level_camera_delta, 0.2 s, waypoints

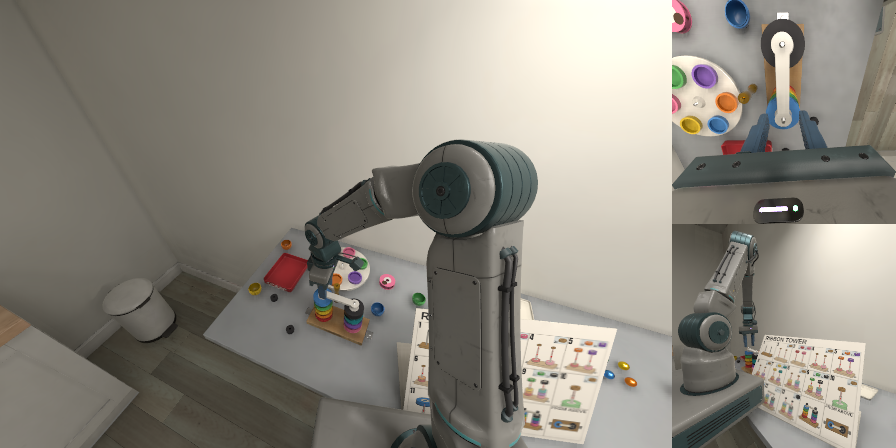R -29 605 427, 0 100 0, -30 0 -95, 40. Base. Camera 780, 0 65 76, 100 0 0

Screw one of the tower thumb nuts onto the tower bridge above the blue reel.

R461512516499481500500 B500500500
